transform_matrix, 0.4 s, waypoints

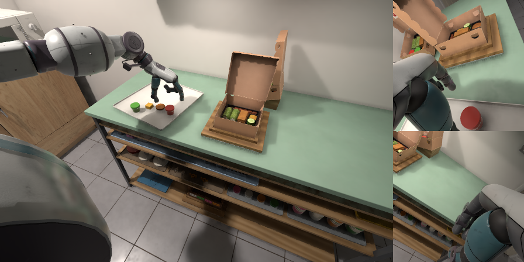R 522 -250 292, 1 0 -100, 93 38 1, 22, tips 21 36 153, 30 80 154, 6 79 154. L 618 621 88, 1 -3 -100, -72 69 -3, 62, tips 24 -4 152, 21 -118 153, 9 -55 93. Base. Head 44 44. Camera 216 57 537, 52 50 -69, 69 -72 0
right matrix: -0.375 0.927 0.006 0.522 0.927 0.375 0.002 -0.250 -0.001 0.006 -1.000 0.292; gripper: 0.022; thumb: 0.021 0.036 0.153; index: 0.030 0.080 0.154; middle: 0.006 0.079 0.154
left matrix: -0.693 -0.720 0.009 0.618 -0.720 0.693 -0.034 0.621 0.018 -0.030 -0.999 0.088; gripper: 0.062; thumb: 0.024 -0.004 0.152; index: 0.021 -0.118 0.153; middle: 0.009 -0.055 0.093
base: 0.000 0.000 0.000
head: 0.767 0.767

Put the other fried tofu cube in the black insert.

right thumb: 0.021 0.037 0.153
left gripper: 0.085; thumb: 0.021 0.014 0.151; index: 0.022 -0.129 0.152; middle: 0.009 -0.054 0.092
head: 0.766 0.766
